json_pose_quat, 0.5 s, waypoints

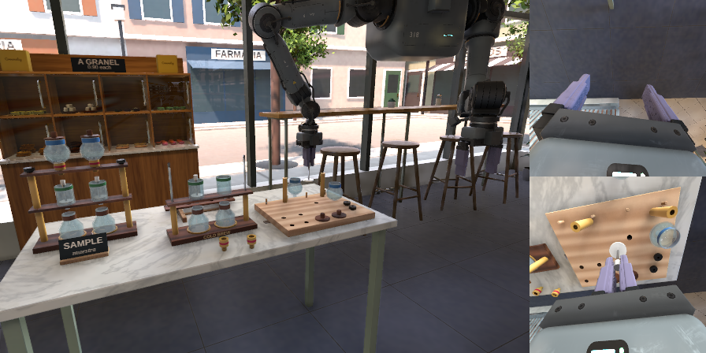R -48 -396 919, 0 -1 -100, -24 97 -1, 12. L 389 -50 967, 0 0 -100, 0 100 0, 94. Base. Camera 1110 -818 1181, -95 20 -25, 21 98 -2
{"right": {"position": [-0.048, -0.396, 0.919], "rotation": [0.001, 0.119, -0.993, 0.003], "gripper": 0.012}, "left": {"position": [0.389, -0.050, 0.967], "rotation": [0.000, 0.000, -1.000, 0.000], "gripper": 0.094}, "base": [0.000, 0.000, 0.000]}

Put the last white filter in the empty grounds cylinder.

{"right": {"position": [-0.040, -0.575, 1.012], "rotation": [0.001, 0.118, -0.993, 0.003], "gripper": 0.008}}
